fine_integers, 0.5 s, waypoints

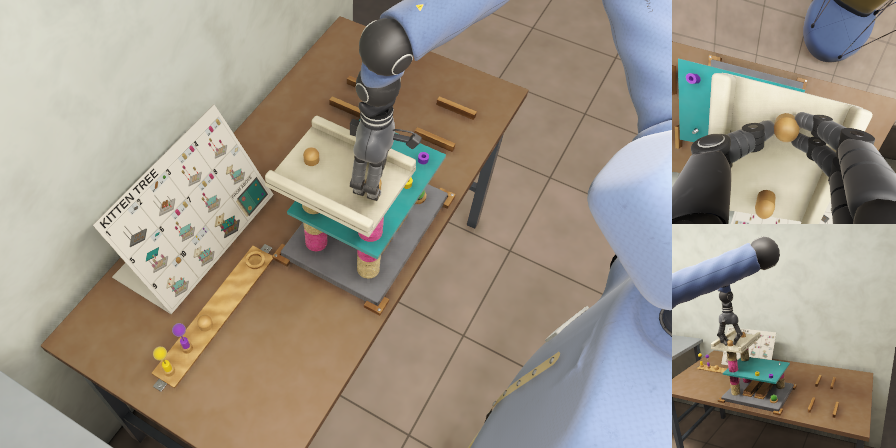R 633 -230 379, -1 1 -100, -33 94 1, 22, tips 0 -23 176, 15 23 178, -15 21 178. Base. Camera 112 474 1501, 37 -42 -83, -76 -65 -1
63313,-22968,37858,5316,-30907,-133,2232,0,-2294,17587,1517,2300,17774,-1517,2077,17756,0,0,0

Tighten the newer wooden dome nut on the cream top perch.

63092,-23089,37900,-9224,-29988,-84,718,0,-1403,17187,1517,1569,17552,-1517,1555,17551,2,0,0
